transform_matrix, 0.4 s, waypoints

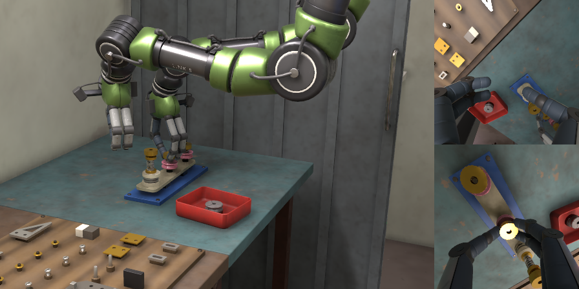R 571 -30 76, -16 8 -98, -89 42 18, 18, tips 0 -17 143, 12 19 146, -12 19 146. L 579 182 154, 0 0 -100, 67 -74 0, 46, tips 0 32 130, 12 -31 131, -12 -31 131. Base. Camera -100 1277 560, 37 -88 -30, -92 -39 2
right matrix: -0.424 -0.891 -0.159 0.571 -0.906 0.417 0.077 -0.030 -0.002 0.177 -0.984 0.076; gripper: 0.018; thumb: 0.000 -0.017 0.143; index: 0.012 0.019 0.146; middle: -0.012 0.019 0.146
left matrix: 0.745 0.667 0.000 0.579 0.667 -0.745 -0.002 0.182 -0.002 0.002 -1.000 0.154; gripper: 0.046; thumb: 0.000 0.032 0.130; index: 0.012 -0.031 0.131; middle: -0.012 -0.031 0.131
base: 0.000 0.000 0.000

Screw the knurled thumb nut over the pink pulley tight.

right matrix: -0.994 -0.106 -0.019 0.568 -0.108 0.979 0.172 -0.032 0.000 0.173 -0.985 0.077; gripper: 0.004; thumb: 0.000 0.023 0.116; index: 0.012 -0.017 0.127; middle: -0.012 -0.016 0.127
left matrix: 0.745 0.667 0.000 0.578 0.667 -0.745 -0.003 0.182 -0.002 0.002 -1.000 0.154; thumb: 0.000 0.032 0.129
